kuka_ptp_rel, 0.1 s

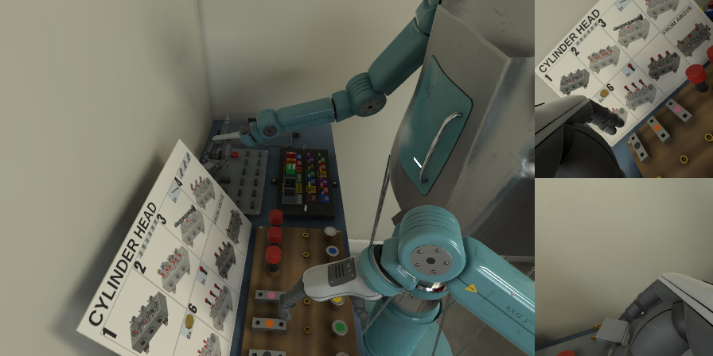R joints 25 15 -19 61 14 -22 67, 611 -226 30, 43 56 -71, 80 -60 1, 12, tips 15 28 124, 16 65 125, 6 44 64. L joints -20 28 1 144 15 -82 22, 306 274 147, -3 0 -100, -100 0 3, 96, tips 15 12 123, 21 -106 124, 4 -106 125. Torso joints 417. Base. Camera 374 547 647, 6 -76 -64, -100 -8 0

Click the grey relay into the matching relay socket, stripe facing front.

R: PTP_REL {A1 0.04, A2 0.83, A3 -1.17, A4 1.00, A5 -0.68, A6 -0.58, A7 2.10}
R: GRIP(0.0)
L: PTP_REL {A1 0.03, A2 0.00, A3 -0.01, A4 0.05, A5 -0.01, A6 -0.07, A7 0.02}
